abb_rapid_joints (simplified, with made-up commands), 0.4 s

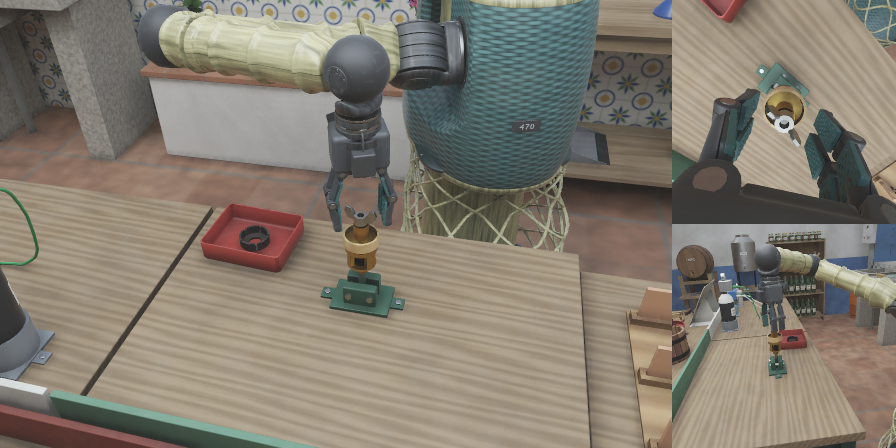R joints 134 70 64 117 110 98 -140, 588 -383 190, -1 0 -100, -9 100 0, 63. Torso joints 465. Camera 1334 -431 754, -79 1 -62, 5 100 -4
MoveAbsJ [134.3,69.6,63.7,117.5,110.3,97.6,-139.5], v10, fine, tool0;
g_MoveTo 62.6;
Set_torso [464.6];

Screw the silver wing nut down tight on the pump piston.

MoveAbsJ [133.0,69.7,65.2,117.4,110.1,98.1,-170.6], v20, fine, tool0;
g_MoveTo 22.6;
